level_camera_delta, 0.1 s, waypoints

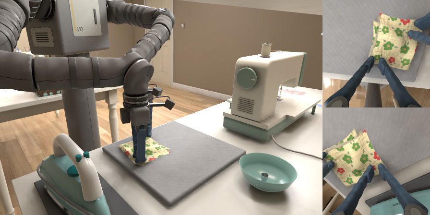R -70 349 558, 0 100 0, 33 0 -94, 12. L -66 348 694, 11 99 -13, -77 0 -63, 13. Camera 386, 0 34 94, 100 1 0

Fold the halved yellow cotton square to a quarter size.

R502497502 L499497502500500500500
